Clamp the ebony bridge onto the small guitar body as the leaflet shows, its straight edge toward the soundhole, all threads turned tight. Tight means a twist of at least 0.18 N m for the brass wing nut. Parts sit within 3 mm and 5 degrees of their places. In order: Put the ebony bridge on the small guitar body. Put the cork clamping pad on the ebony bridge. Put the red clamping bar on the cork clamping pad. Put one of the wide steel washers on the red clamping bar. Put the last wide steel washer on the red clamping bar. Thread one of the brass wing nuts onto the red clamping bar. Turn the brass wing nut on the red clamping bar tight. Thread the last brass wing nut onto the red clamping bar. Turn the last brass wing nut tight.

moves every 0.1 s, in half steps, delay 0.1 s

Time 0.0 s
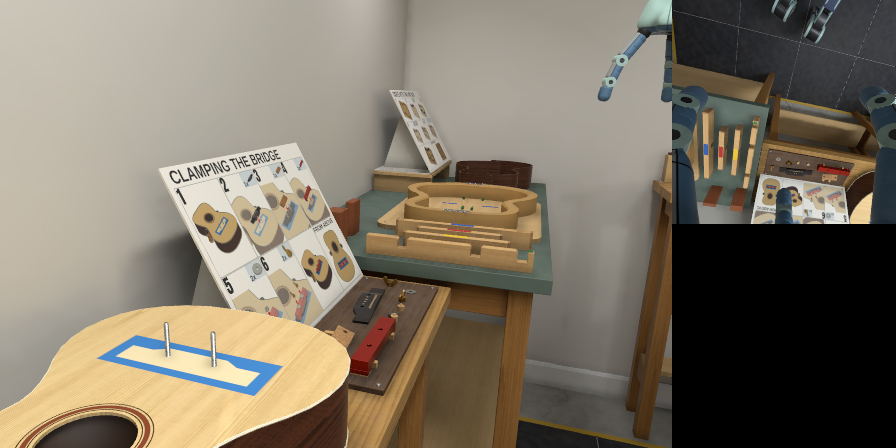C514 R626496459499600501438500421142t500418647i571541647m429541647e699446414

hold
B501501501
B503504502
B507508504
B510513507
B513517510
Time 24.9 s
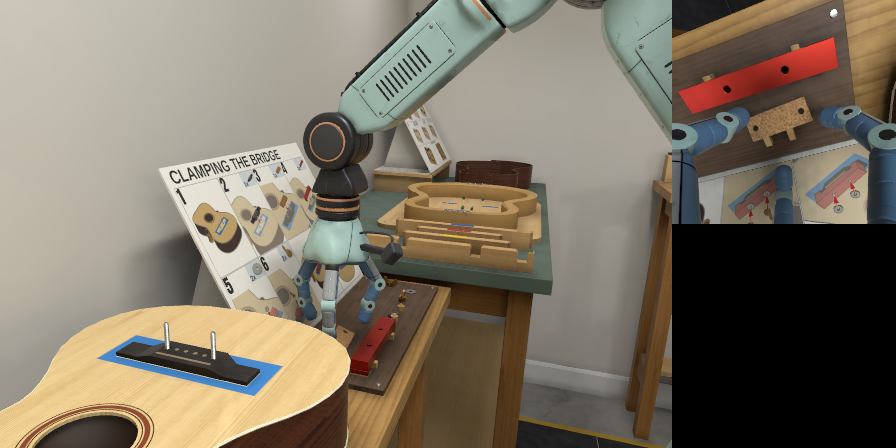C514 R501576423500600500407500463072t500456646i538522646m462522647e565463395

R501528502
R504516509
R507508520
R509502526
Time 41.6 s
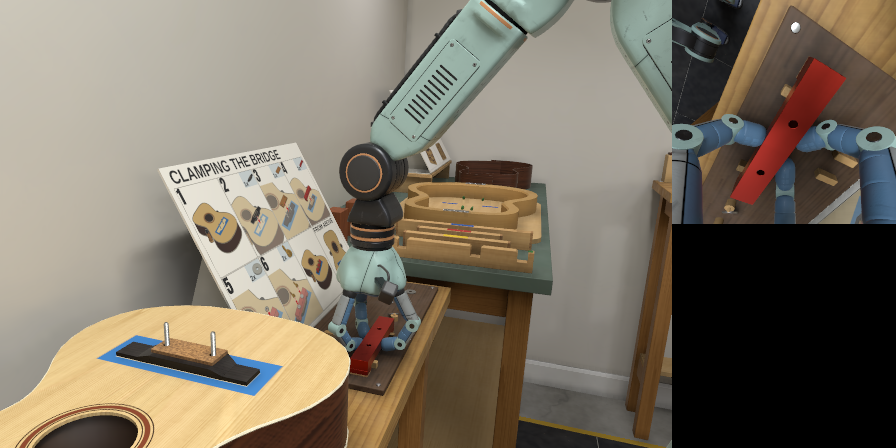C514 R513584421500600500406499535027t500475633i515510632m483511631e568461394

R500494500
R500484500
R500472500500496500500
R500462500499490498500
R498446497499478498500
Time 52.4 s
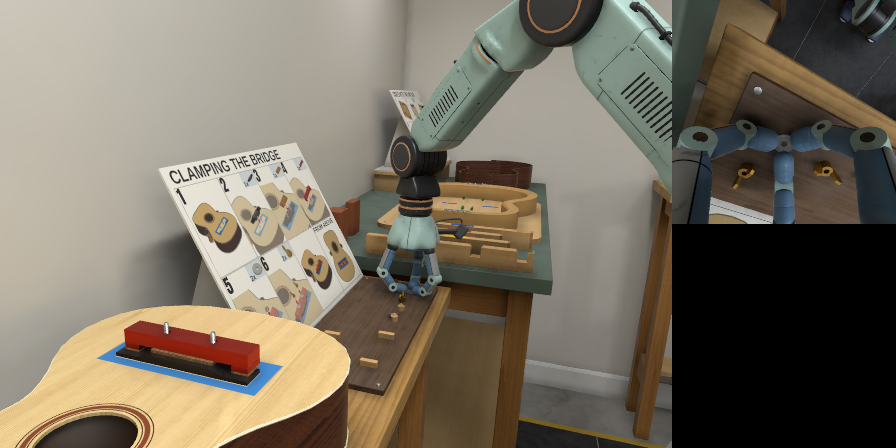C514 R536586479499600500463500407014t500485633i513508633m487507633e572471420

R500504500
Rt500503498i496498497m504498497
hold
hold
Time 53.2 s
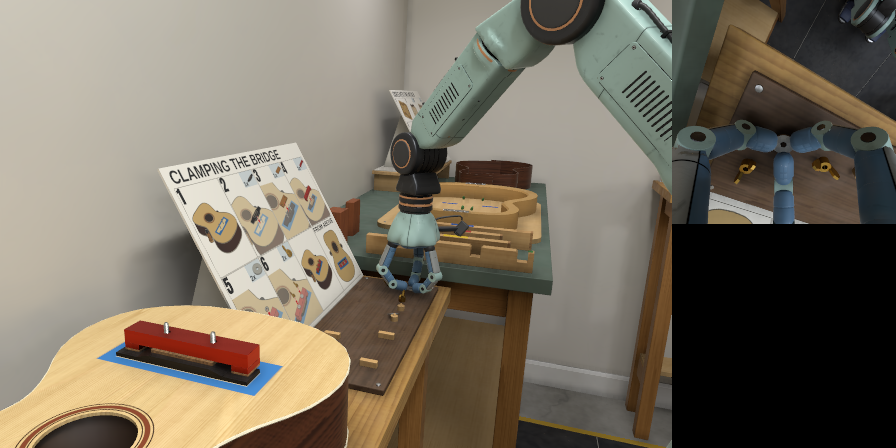C514 R536584479500600500463500407014t500485632i512508632m487507632e572470420

R496450495
R489426488
R477412472
R467412458
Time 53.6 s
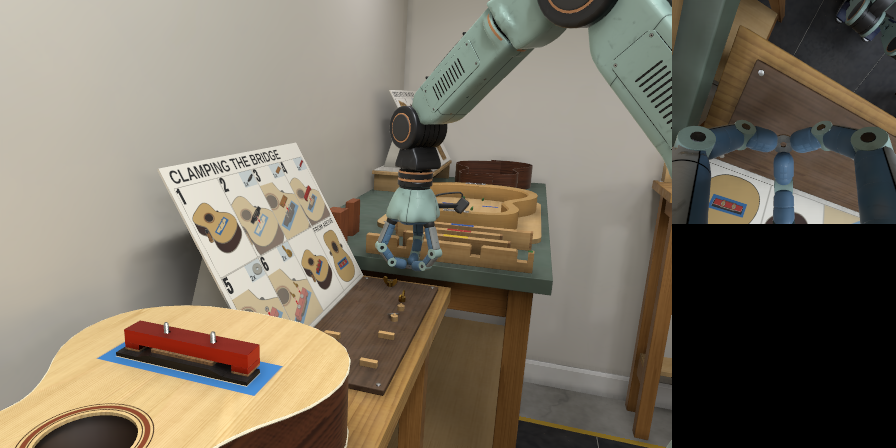C514 R535571477499600500463500407014t500485632i512508632m487507632e575466415

R453424443
R445442431
R438456422499498498500
R436466416
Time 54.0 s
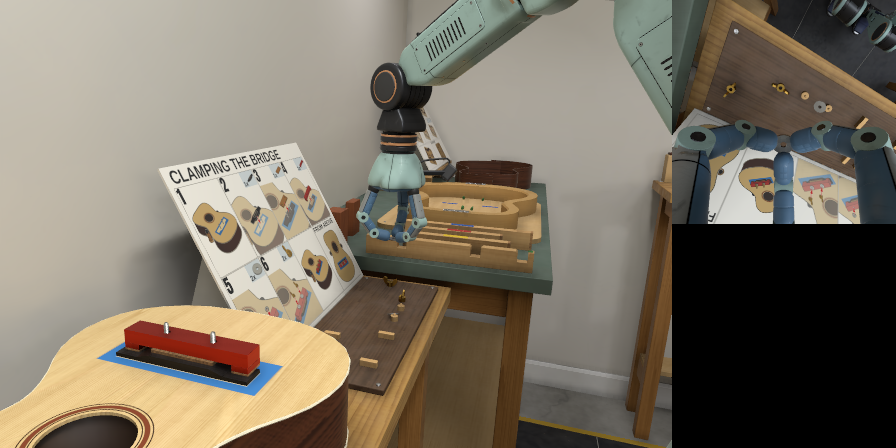C514 R524556463500600501463501407014t500485632i512508632m487507632e577460405

R436478416
R433486415
R433494415
R433498412t500502499i497497498
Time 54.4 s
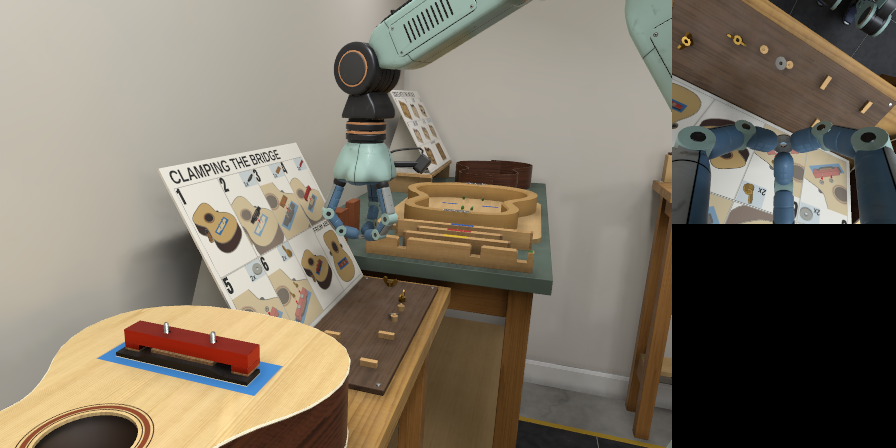C514 R510552445500600501464501407014t500485632i512508632m487507632e575458398

R432500411
R432502414
R433502415
R432502414
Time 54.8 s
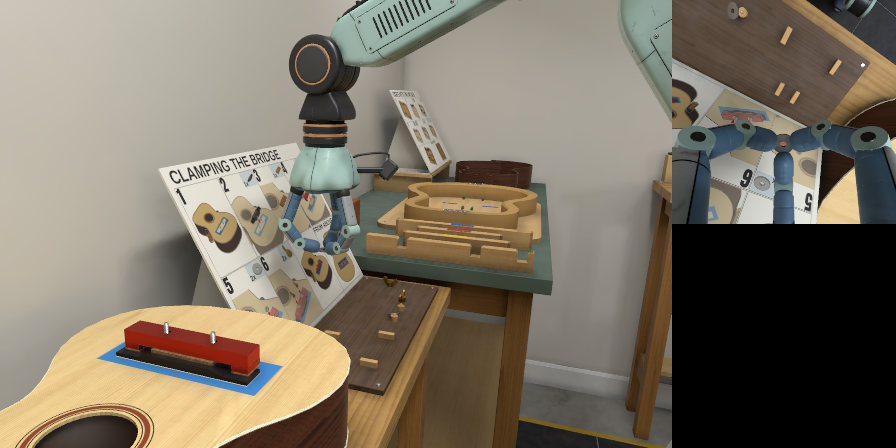C514 R495552426500600501464501407014t500484632i513507632m487507632e570460393

R433502412
R435502414498498501500
R433502412
R435502414
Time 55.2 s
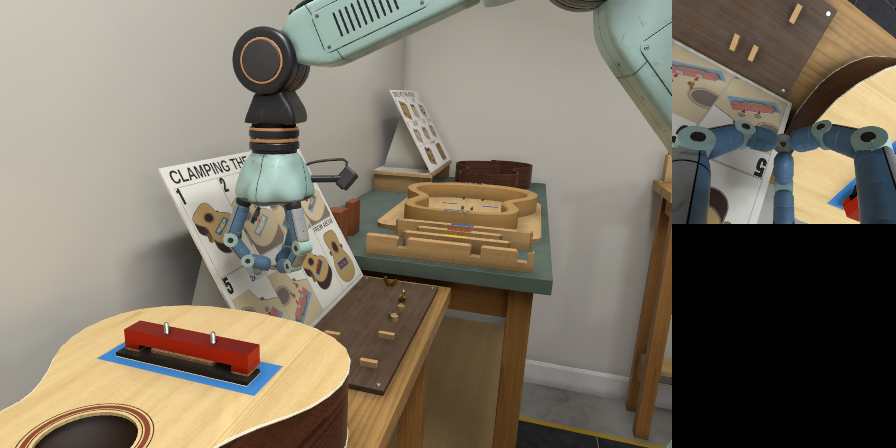C514 R480552407500600500465501406014t500484632i513507632m487507632e562464389

R433502415
R433502415
R436504416
R436504416
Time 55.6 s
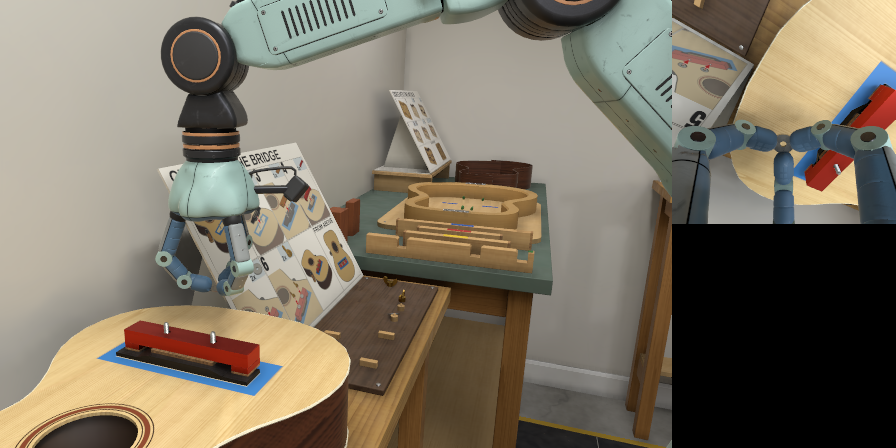C514 R466552389500600500465500406014t500484632i513507632m487507632e551471383

R446502430
R462502451
R478500474
R493500490
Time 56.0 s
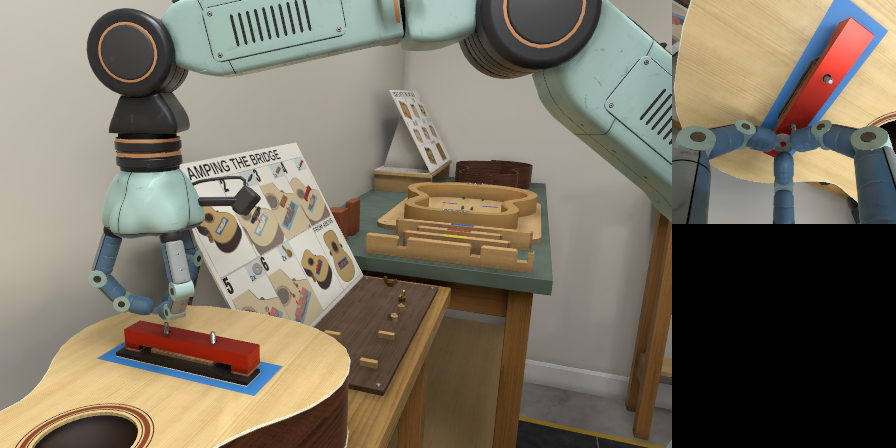C514 R455553375500600500465500406014t500484632i513507632m487507632e542481377

hold
hold
R510506497
R518510494
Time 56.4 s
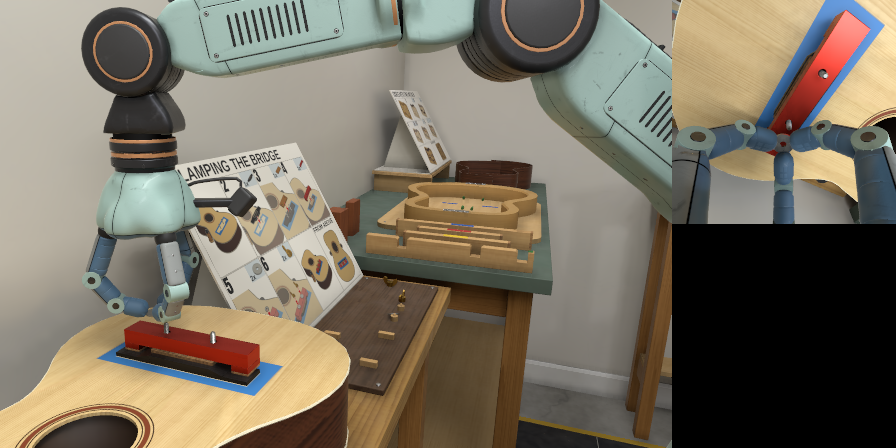C514 R455553375500600500465500406014t500484632i513507632m487507632e541482376

R514508495
R506506498
R500506500
R500508500
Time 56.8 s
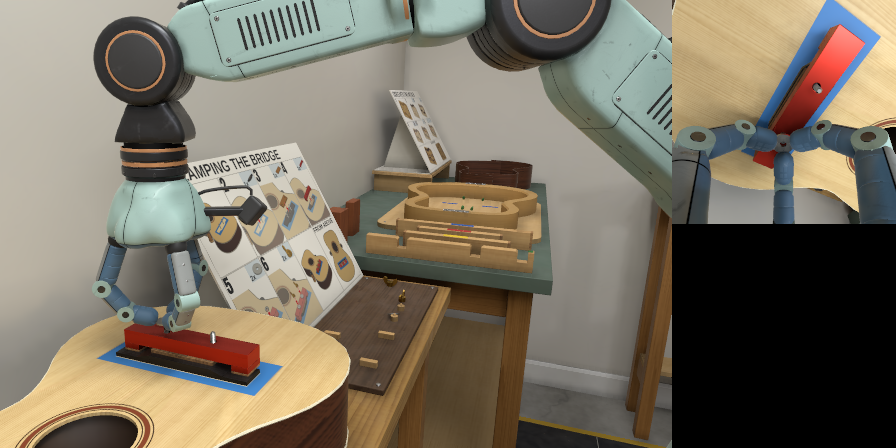C514 R458554374500600500465500406014t500484632i513507632m487507632e543479376

R500512500
R500514500
hold
hold
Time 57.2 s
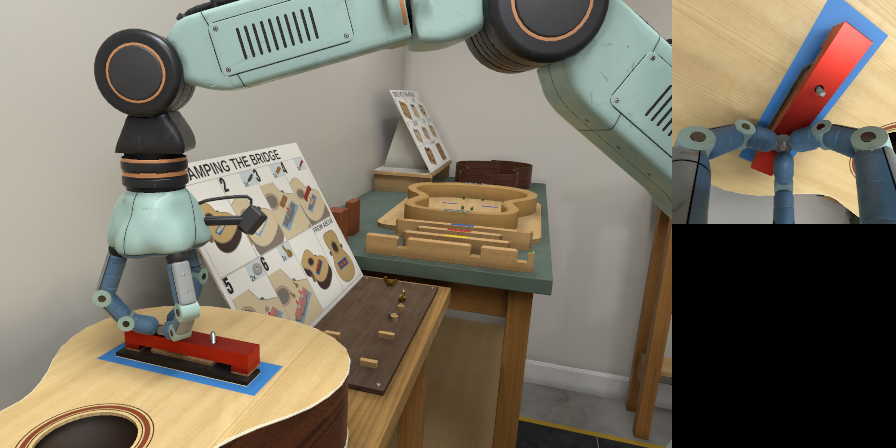C514 R458557374500600500465500406014t500484632i513507632m487507632e543480376

hold
Rm503498499
Rt500501500i499499500m501499500
Rt500499500i501501500m499501500
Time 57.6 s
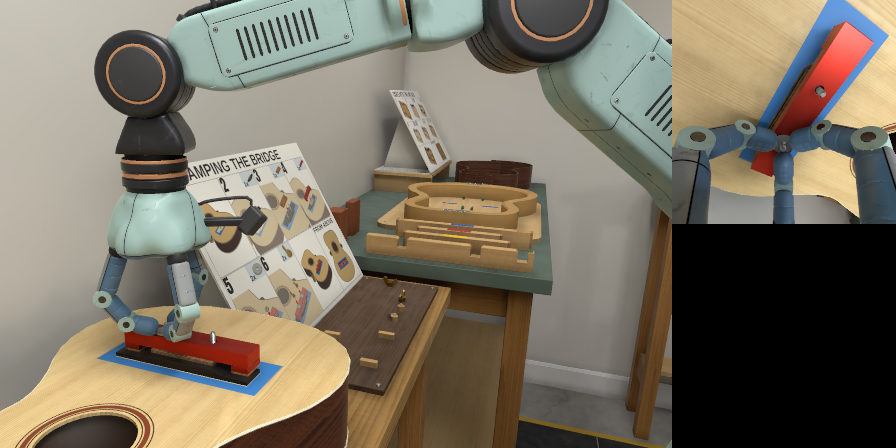C514 R458557374500600500465500406014t500484632i513507632m487507632e543480376

Rt500497500i503502500m497502500
Rt500494500i505503500m495503500
Rt500494500i506503500m494504500
Ri505503500
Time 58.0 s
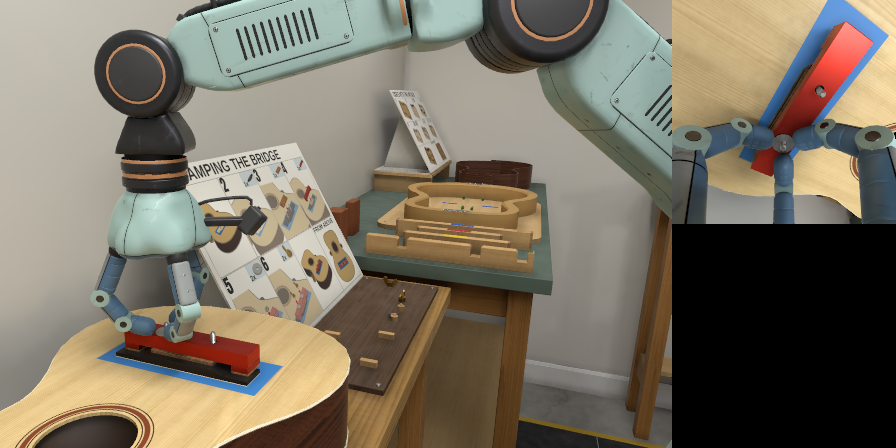C514 R458557374500600500465500406022t500480632i516509632m484509632e543480376

Rt500498500
hold
hold
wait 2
R504480505500498500500
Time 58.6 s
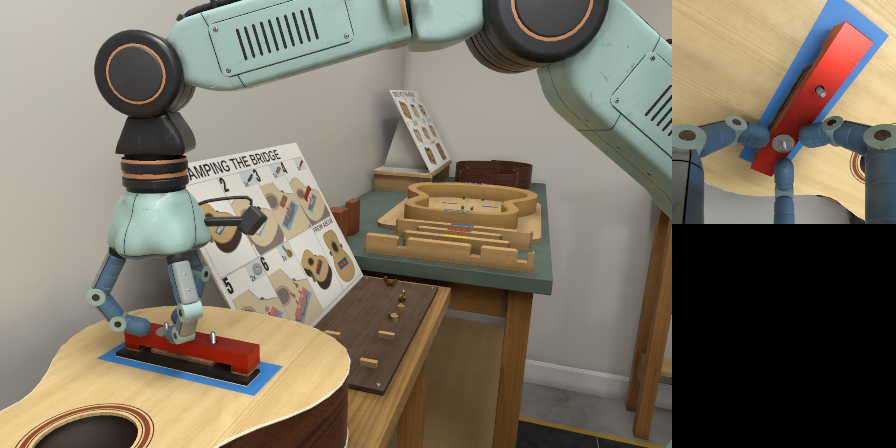C514 R458557374500600500465500406030t500477632i520512632m481511632e543480376

R511460515500496500500
R534460540500492500500
R556474566500488500500
R567488578500488500500
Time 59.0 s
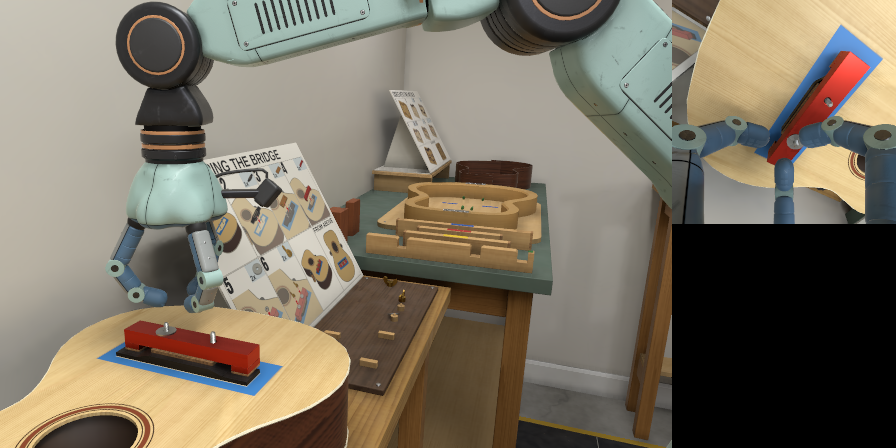C514 R463550380500600500469500405030t500477632i520512632m481511632e547475378

R570496582502488499500
R570502582502488499500
R574504585502488499500
R573506583499488498500
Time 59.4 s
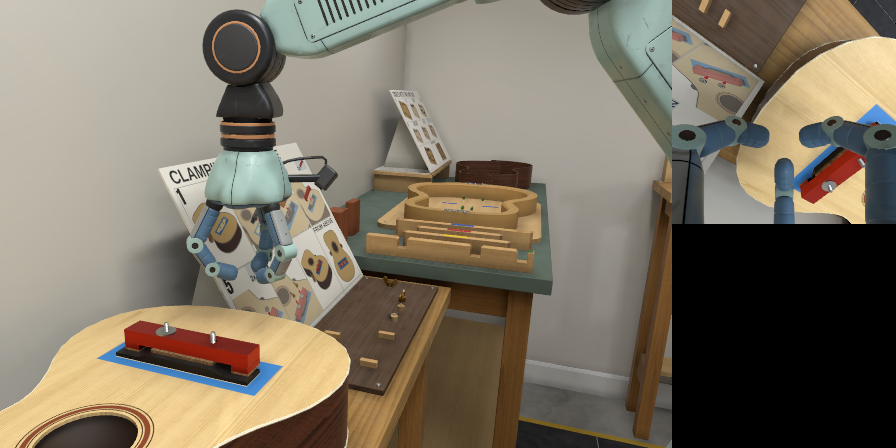C514 R478550398499600500478500403030t500477632i520512632m481511632e559465384

R571508584499488498500
R571510584502488499500
R570512582502488499500
R570516582502488499500
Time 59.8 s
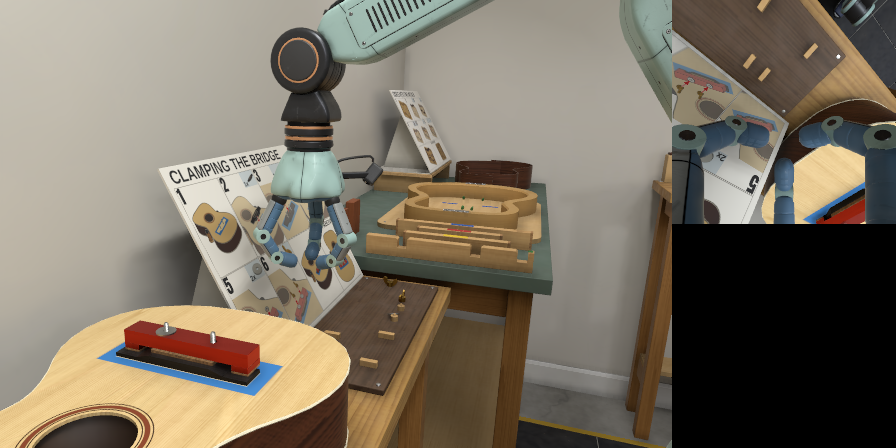C514 R494552416499600500487500401030t500477632i520512632m481511632e569459389

R570520582502488499500
R570524582502486499500
R568530579500486500500
R565538576502486499500
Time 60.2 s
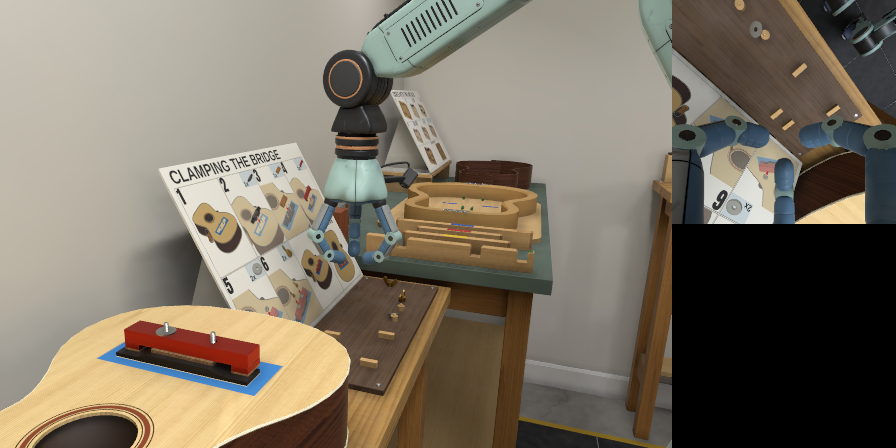C514 R509557433499600500497499400030t500477632i520512632m481511632e575457393

R563548573502486499500
R556562563502486499500
R547576555502484499500
R530572535502488499500
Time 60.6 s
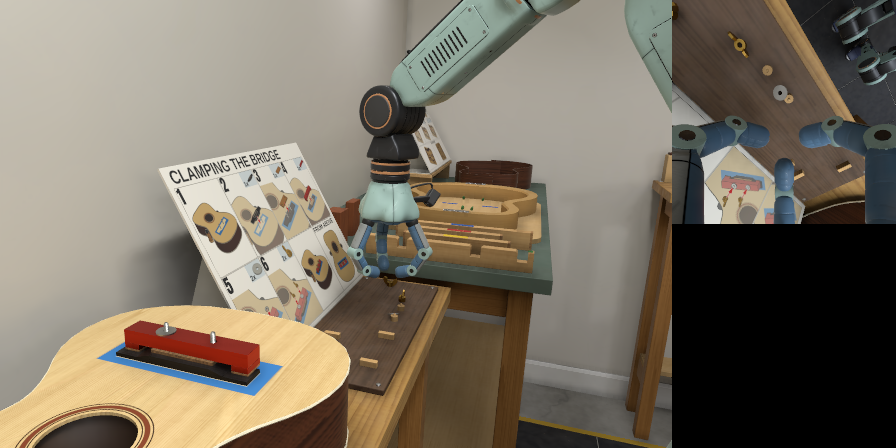C514 R522569448500600500508500400030t500477632i520512632m481511632e576458399

R513556515500492500500
R505532504
hold
R500500500503500500500
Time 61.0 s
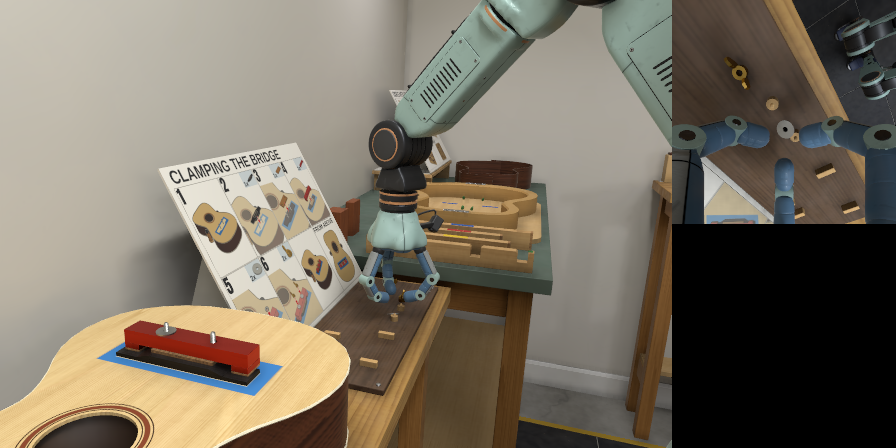C514 R525579452500600499513499401030t500477632i520512632m481511632e572462404

hold
hold
R500518500500502500500
R500536500500506500500
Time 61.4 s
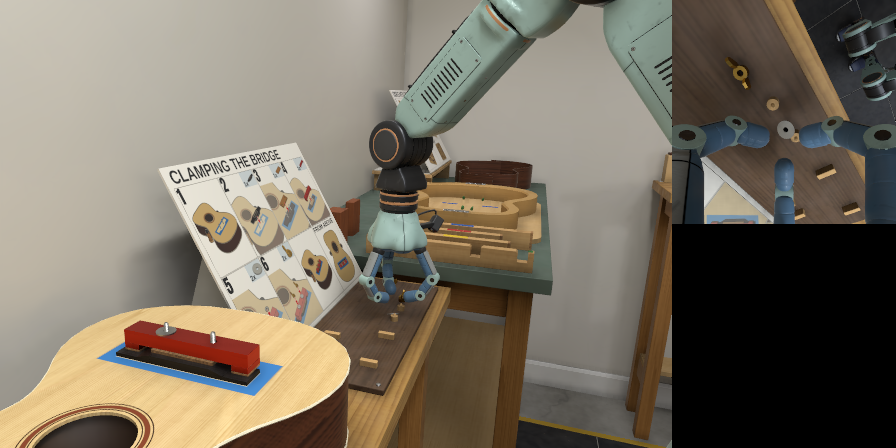C514 R525579452500600500513500401030t500477632i520512632m481511632e572462404

R498538501
R500528500
R502514499
hold
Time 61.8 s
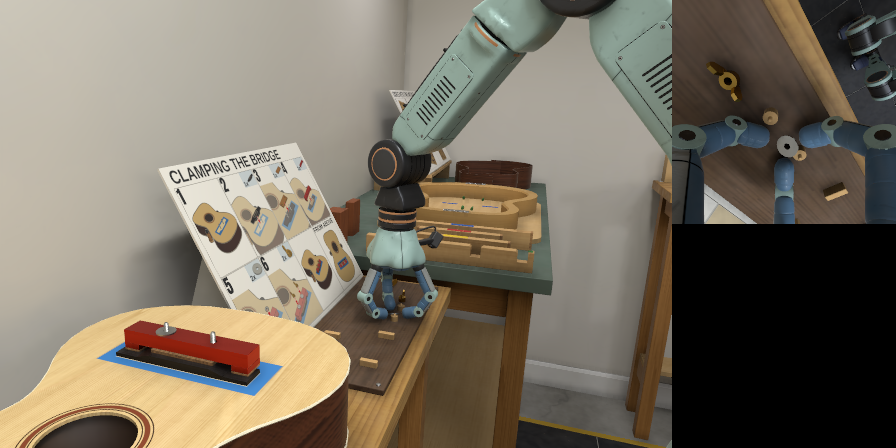C514 R525586452500600500511500401030t500477632i520512632m481511632e570464407

hold
R498500501
Rt500504500i496498500m503498500
Rt500503499i498499499m502499499
R500500503t500504500i497498500m503498500
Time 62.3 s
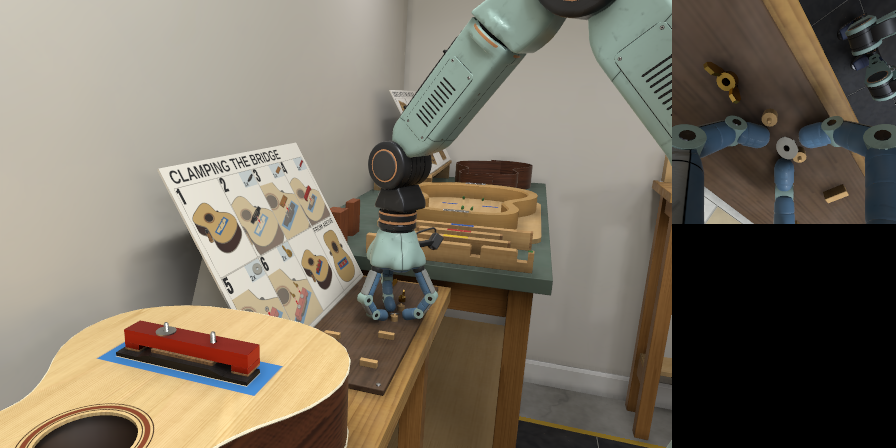C514 R525586452500600500511500401028t500478632i519511632m481511632e569465407

Rt500501499i499499499m502499499
R501500504t500501501i498499501m501499501
R501500504t500500499i498499499m502499499
R498500504t500499501i501500501m499500501
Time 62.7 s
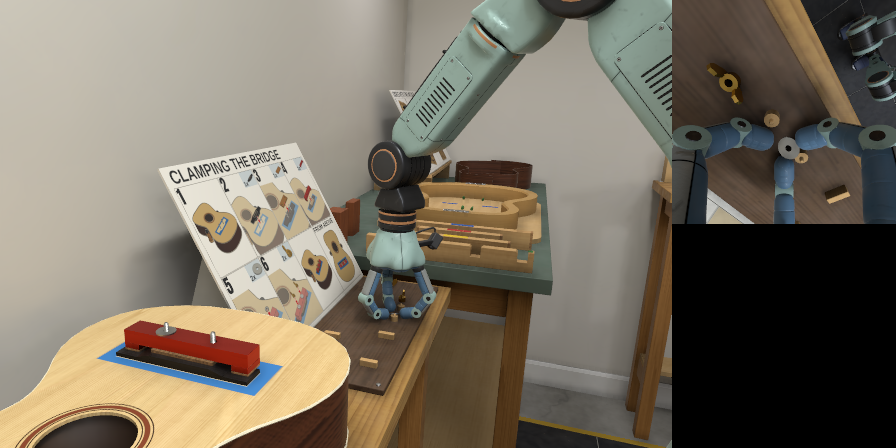C514 R525586452500600500511500401022t500481632i517510632m484510632e569465407

Rt500501499i498499499m503498499
R500500500t500499501i500500501m500500501
Rt500502500i497499499m503499499
Rt500500501i500500501m499501501
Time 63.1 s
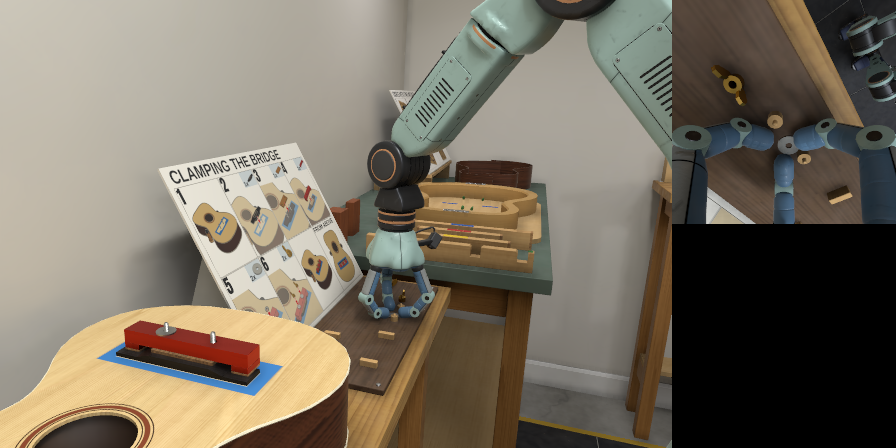C514 R525586453500600500511500401020t500481632i516509632m485509632e569465407

Rt500498501i503502501m497502501
R500502497m496502501
R501504494t500498500
R501504494t500498500
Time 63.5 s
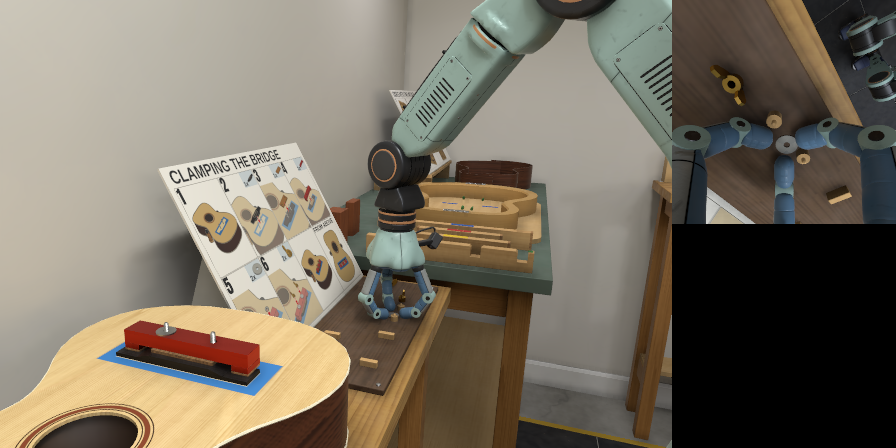C514 R525586452500600500511500401024t500480633i517510633m483510633e569465407

hold
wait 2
Rt500505500i496498500m504498500
hold
Rt500505500i496498500
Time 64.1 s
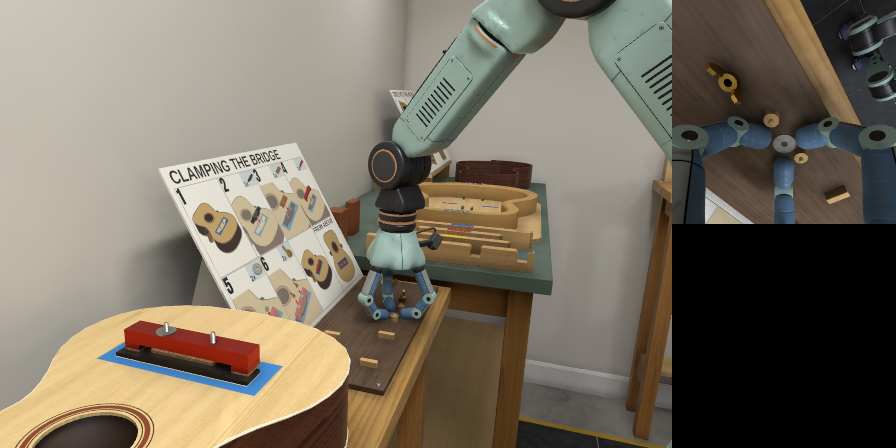C514 R525586452500600500511500401024t500480632i517510632m483510632e569465407

Rt500504500i496498500m504498500
Ri496498501m504498501
Rt500503501
Rt500500499i499499499m501499499
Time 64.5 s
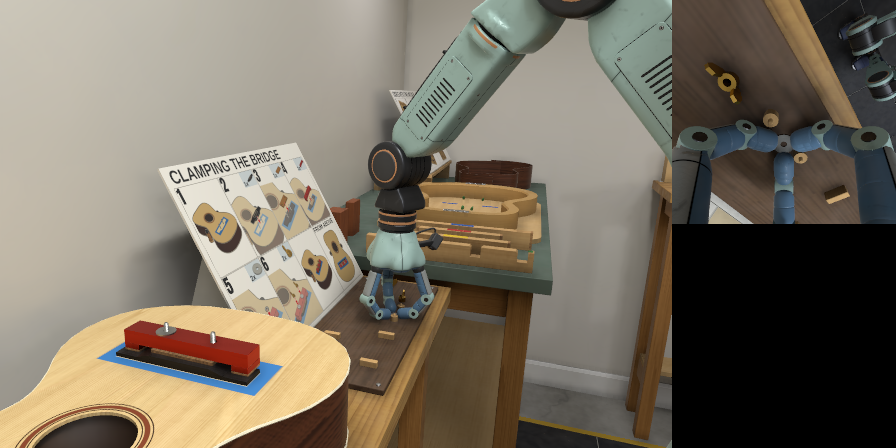C514 R525586452500600500511500401014t500485632i513507633m487507633e569465407

Rt500502497i496498496m504498496
hold
hold
Rt500502499m504498498
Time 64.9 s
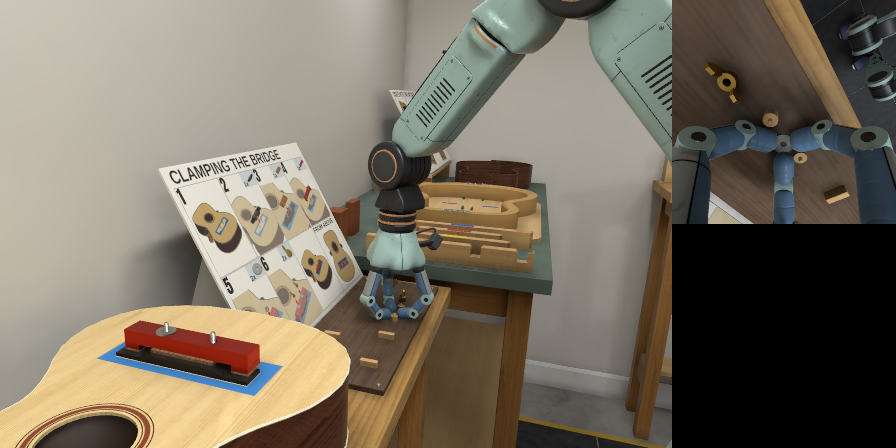C514 R525586452500600500511500401014t500485632i513507632m487507632e569465407

Ri496498498
hold
R500498500
R500490500
R501482502
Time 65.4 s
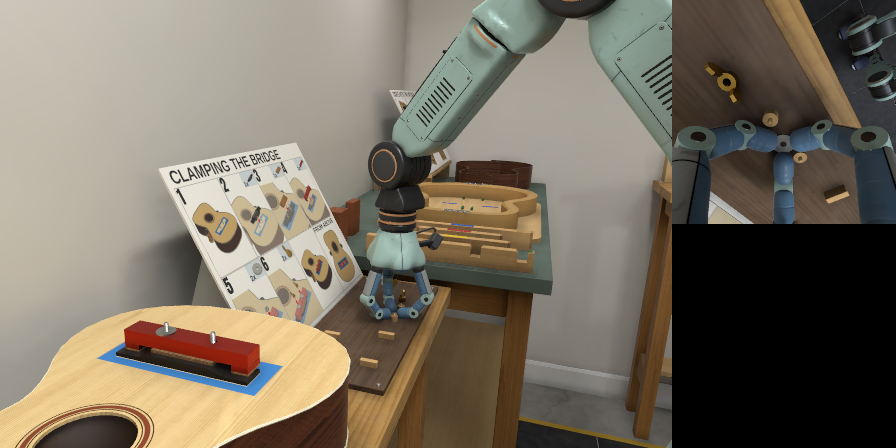C514 R525586452500600500511500401014t500485632i513507632m487507632e569465407

R501476502
R499464498500504500500
R495444494500506500500
R489426485499508498500
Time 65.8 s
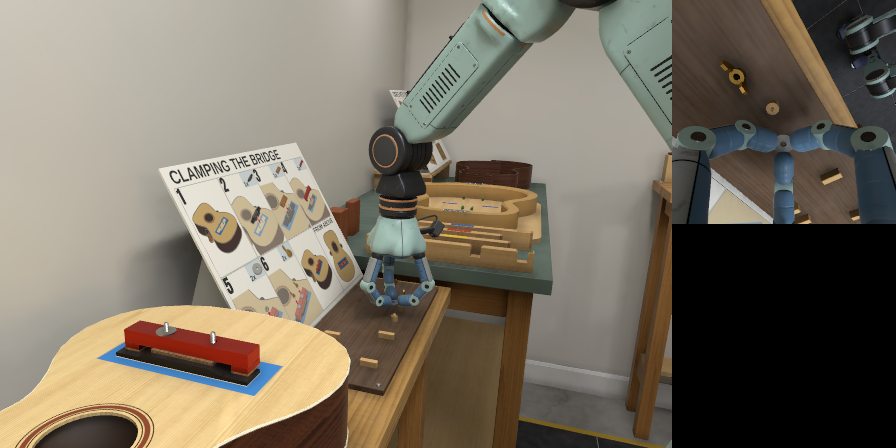C514 R525579452500600500509500400014t500485632i513507632m487507632e572462405

R480414473499512498500
R469416458500514500500
R460424442500514500500
R453440433500514500500
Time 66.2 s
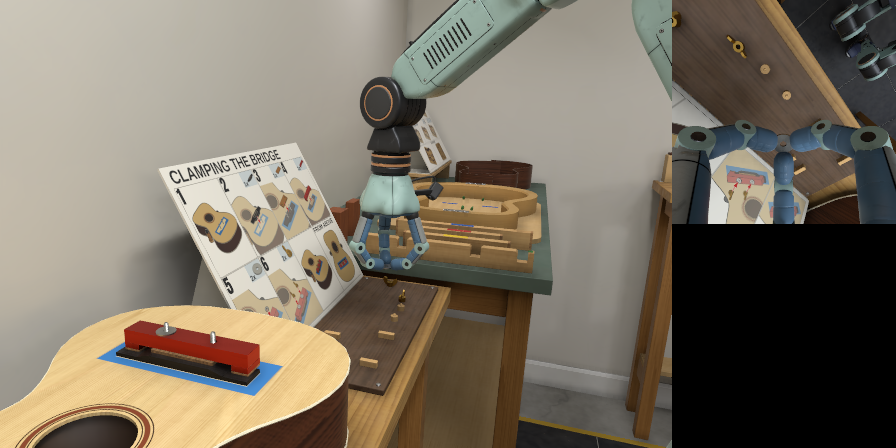C514 R520561444500600501500501400014t500485632i513507632m487507632e577457397

R446452423500514500500
R444468420497514500500
R443478418497514500500
R443486418498512501500
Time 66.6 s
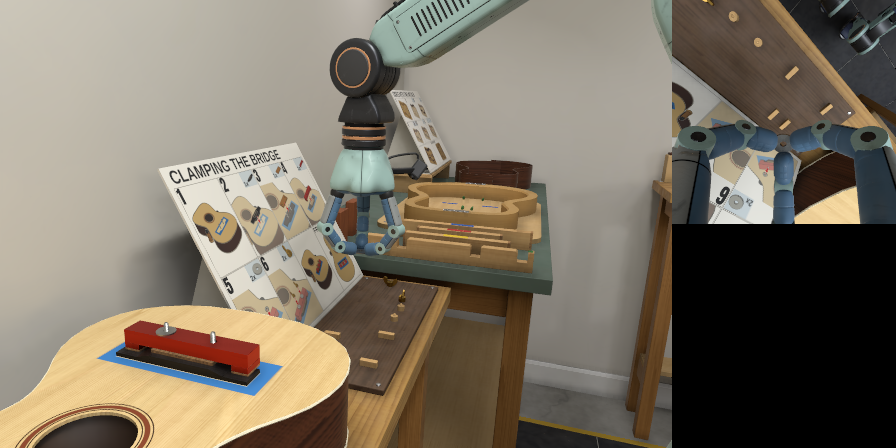C514 R509552428500600501489501401014t500485632i513507632m487507632e578455391

R441490412498510501500
R441496412498510501500
R440502415500510500500
R440502415500510500500
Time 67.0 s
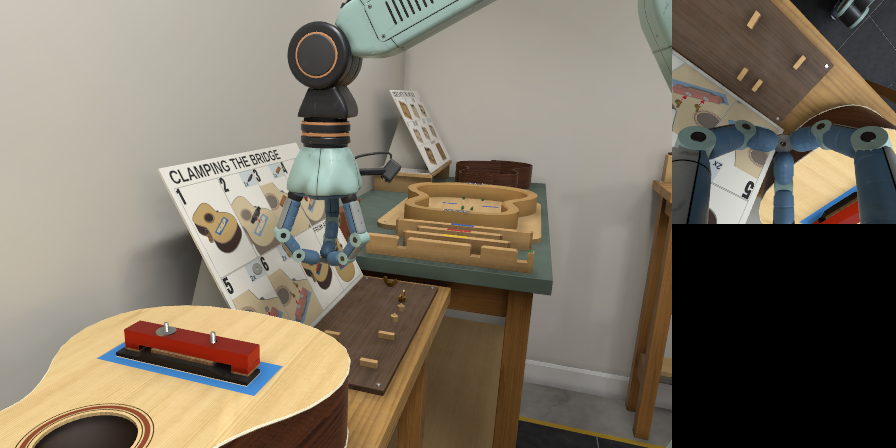C514 R495550409500600501481501402014t500485632i513507632m487507632e574456387

R443502415498510501500
R441502412498512501500
R441504412498512501500
R442504414498510501500
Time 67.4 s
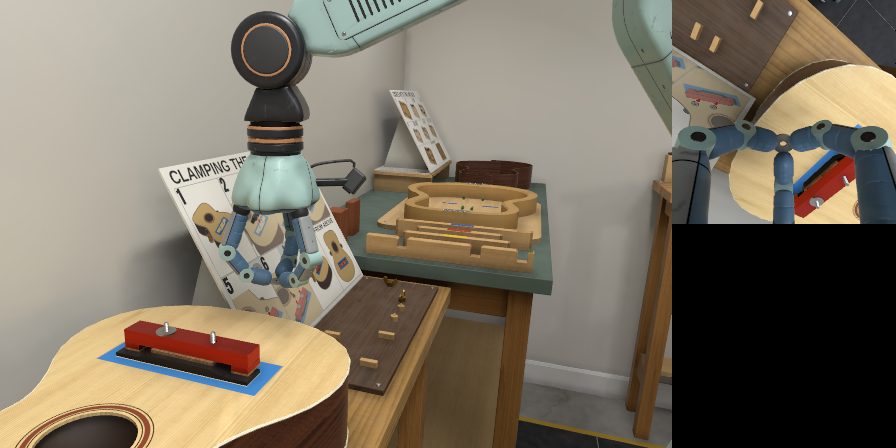C514 R483551390500600501473501404014t500485632i513507632m487507632e565461383

R443502415498510501500
R449502423498508501500
R459502441498506501500
R477502465498504501500
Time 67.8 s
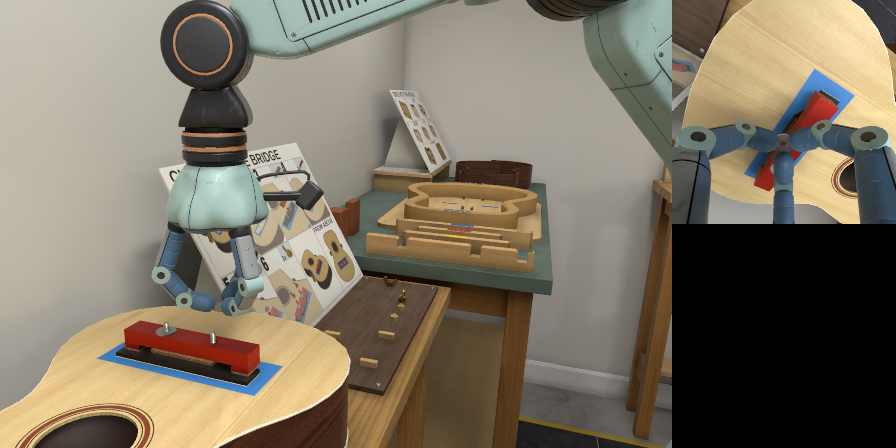C514 R471551373500600500466500406014t500485632i513507632m487507632e555467377

R492502486
R498500497
hold
hold
R506506498
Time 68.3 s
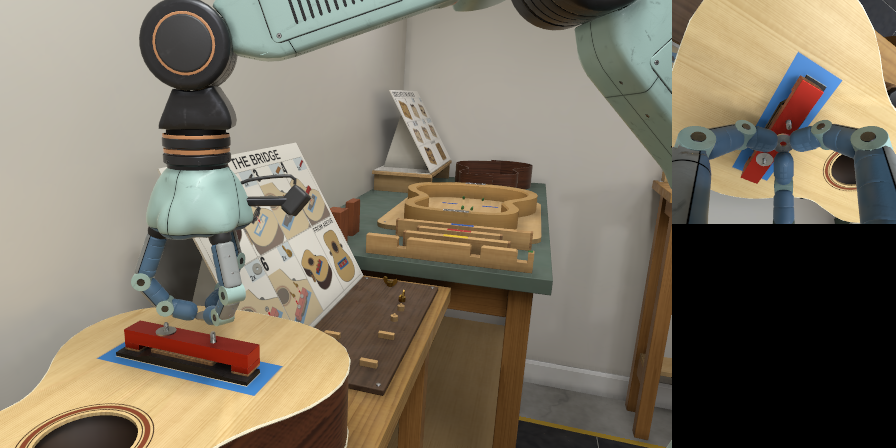C514 R469551370500600500465500406014t500485632i513507632m487507632e553470376

R509512496
R508514494
R504512495
R503510498
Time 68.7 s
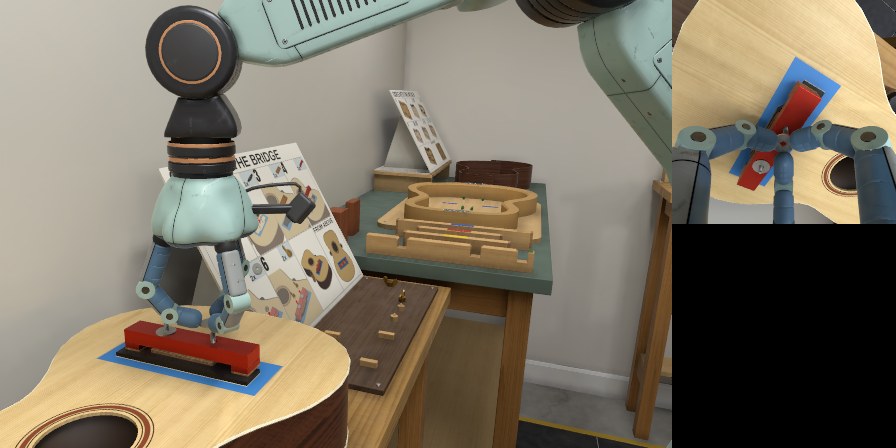C514 R470553369500600500465500406014t500485632i513507632m487507632e553469375

R502506499
R500506500
R500508500
R500512500
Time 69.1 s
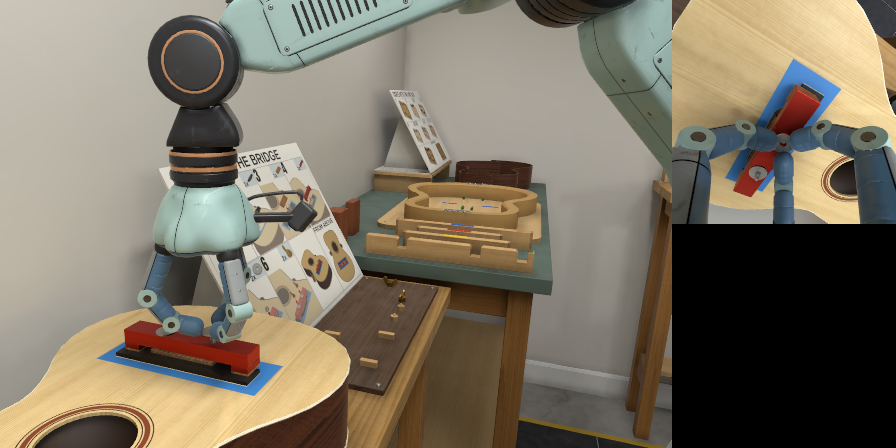C514 R470555369500600500465500406014t500485632i513507632m487507632e553469375

R500514500
hold
hold
hold
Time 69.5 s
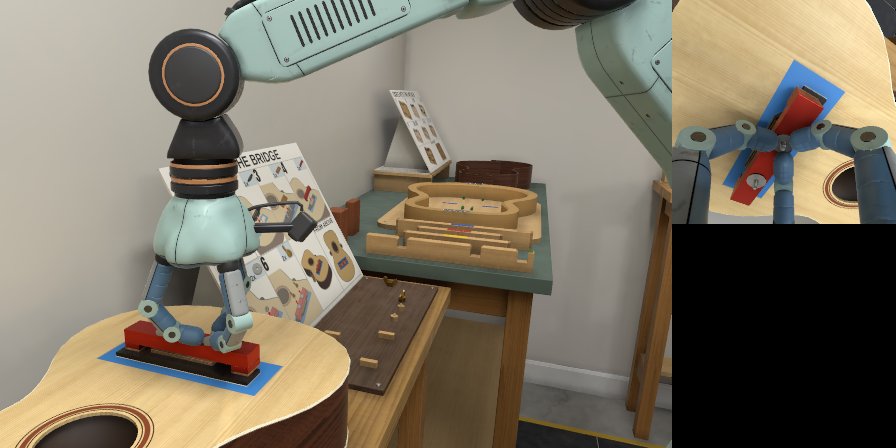C514 R470557369500600500465500406014t500485632i513507632m487507632e553470375

Rt500502499i497499498m503498498
Rt500501500i499500500m501499500
Rt500499500i501501500m499501500
Rt500496500i503502500m497502500
Rt500494500i505503500m495503500
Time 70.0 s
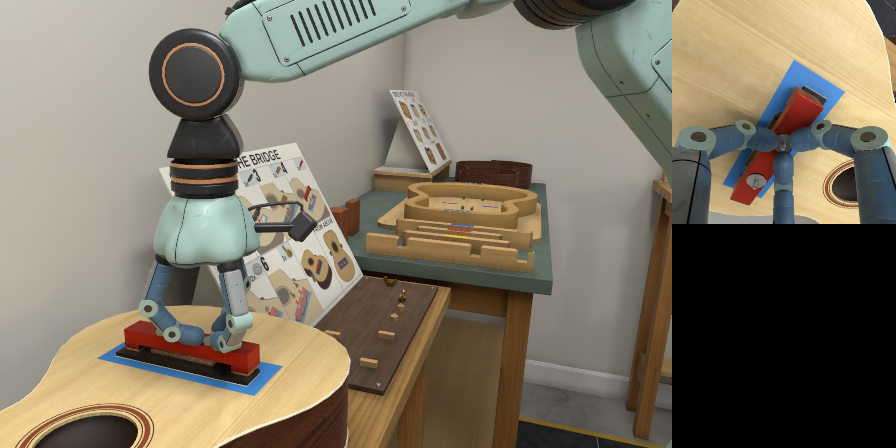C514 R470557369500600500465500406014t500485632i513507632m487507632e553470375

Rt500494500i506503500m494504500
Ri505503500
hold
hold
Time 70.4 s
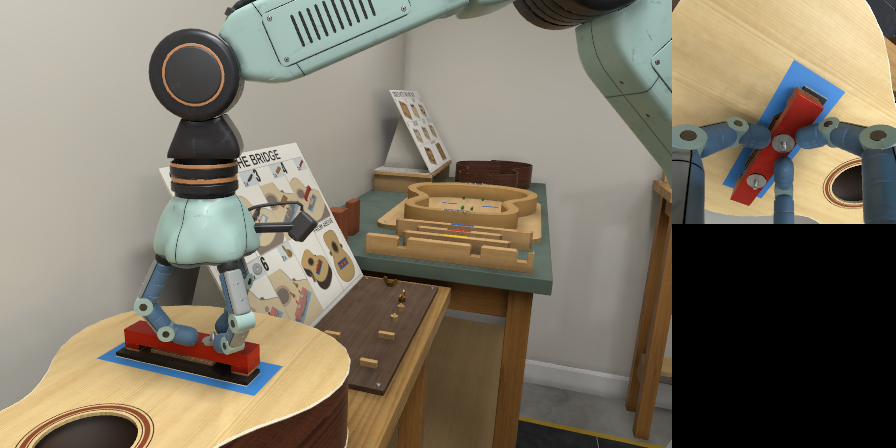C514 R470557369500600500465500406027t500478632i518510632m482511632e553470375

Rm499500501
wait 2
R501480504
R508460514500498500500
R525460544500492500500
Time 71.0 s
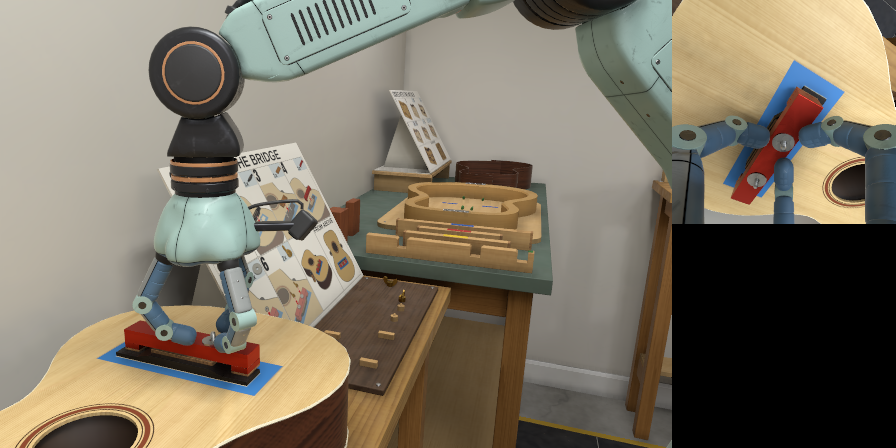C514 R470556369500600500465500406030t500477632i520511632m480511633e553469375

R544472574500488500500
R554484591500488500500
R557496595502488499500
R555502596502490499500
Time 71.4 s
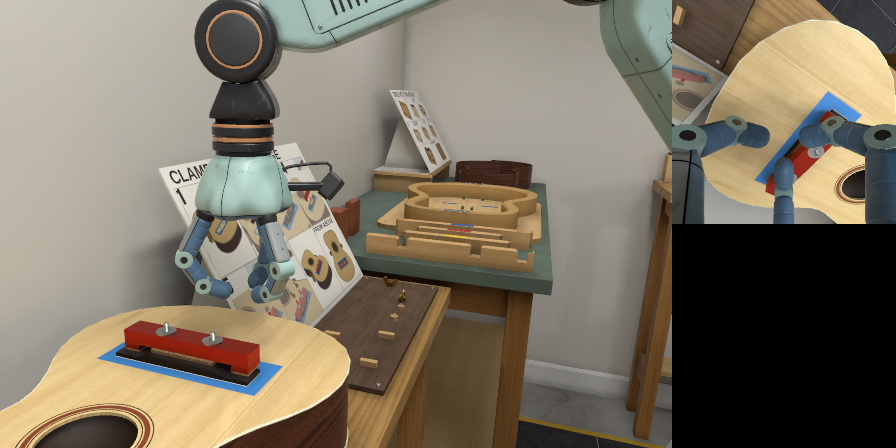C514 R479549383499600500472499404030t500477632i520511632m480511633e562463380

R555504596500490500500
R558504596500488500500
R557504595502488499500
R557506595502490499500
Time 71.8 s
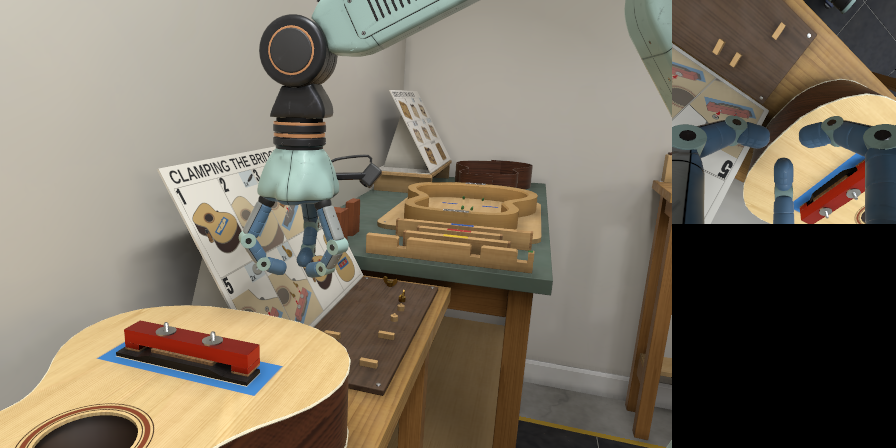C514 R491550404499600499480499402030t500477632i520511632m480511633e571458386

R557508595502490499500
R557510595502488499500
R558512596502488499500
R557516595502488499500
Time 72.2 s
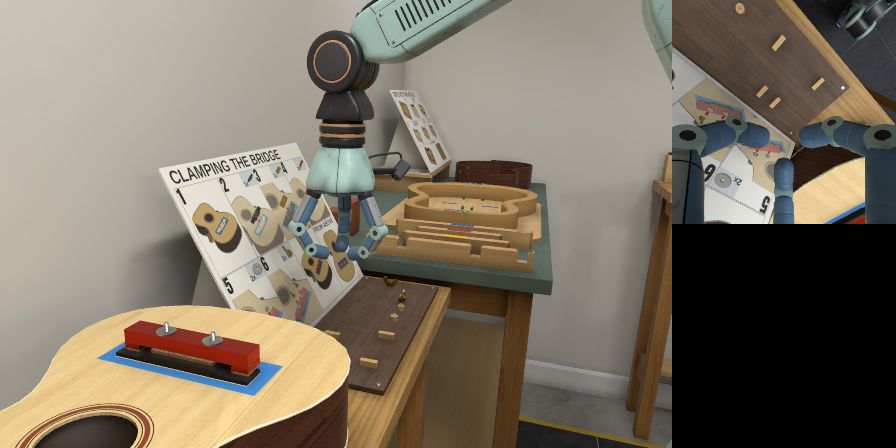C514 R504552424499600500489500401030t500477632i520511632m480511633e576456390

R555520596502488499500
R556526593502488499500
R554530591502486499500
R553538590502486499500
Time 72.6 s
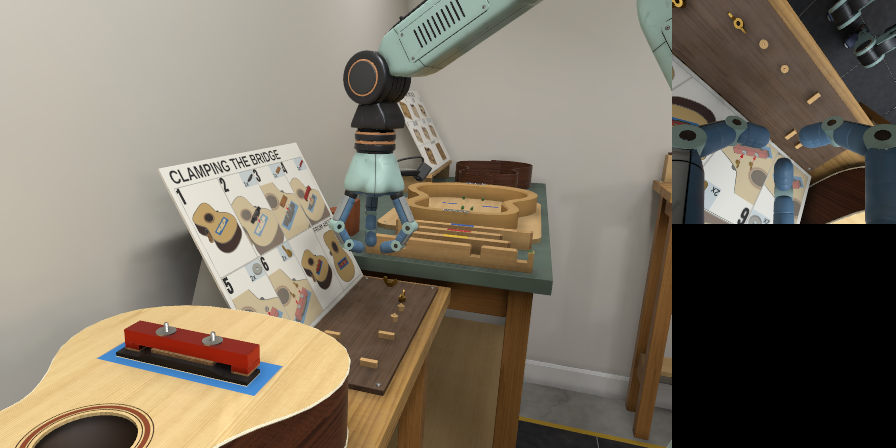C514 R516556445499600499498499400030t500477632i520511632m480511633e577457396

R550548585500486500500
R543564573500486500500
R536574560503486500500
R523572538503488500500
